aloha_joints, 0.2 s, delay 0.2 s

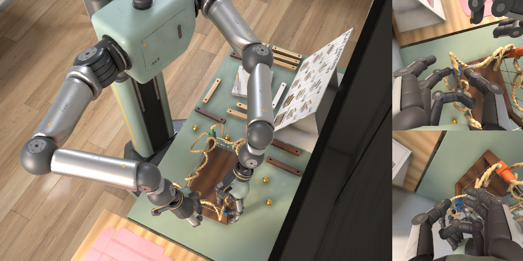R joints 112 65 -116 108 -60 13 -16, 543 -298 178, 18 33 -93, -87 49 0, 24, tips 0 -22 145, 23 24 147, 0 20 147, -23 -21 97. L joints 83 -11 -79 46 -72 3 141, 590 -213 148, -2 -46 -89, -100 5 0, 24, tips 0 21 145, 23 -49 147, 0 -20 146, -23 22 97. Torso joints 721. Base. Camera 928 -590 1442, -40 34 -85, 72 69 -6
[1.441, -0.184, -1.379, 0.799, -1.258, 0.049, 2.464, 0.19, 0.000, 0.021, 0.145, 0.023, -0.049, 0.147, 0.000, -0.020, 0.146, -0.023, 0.022, 0.097, 1.953, 1.132, -2.028, 1.877, -1.048, 0.233, -0.280, 0.19, 0.000, -0.022, 0.145, 0.023, 0.024, 0.147, 0.000, 0.020, 0.147, -0.023, -0.021, 0.097, 0.721, 0.000, 0.000, 0.000]

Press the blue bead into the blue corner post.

[1.431, -0.184, -1.383, 0.797, -1.249, 0.045, 2.458, 0.18, 0.000, 0.020, 0.145, 0.023, -0.049, 0.147, 0.000, -0.019, 0.146, -0.023, 0.022, 0.098, 1.953, 1.132, -2.028, 1.877, -1.048, 0.233, -0.280, 0.19, 0.000, -0.022, 0.145, 0.023, 0.025, 0.146, 0.000, 0.020, 0.146, -0.023, -0.021, 0.098, 0.721, 0.000, 0.000, 0.000]
